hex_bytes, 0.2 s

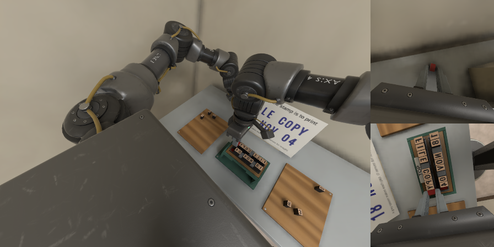R 210 446 239, 13 98 -12, -72 1 -69, 17. L 315 524 543, 47 87 17, 34 0 -94, 21. Base. Camera 550, 0 81 59, 100 0 0

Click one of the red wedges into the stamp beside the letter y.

8107FF79C800800800FFF800800800800800800CF8800800800
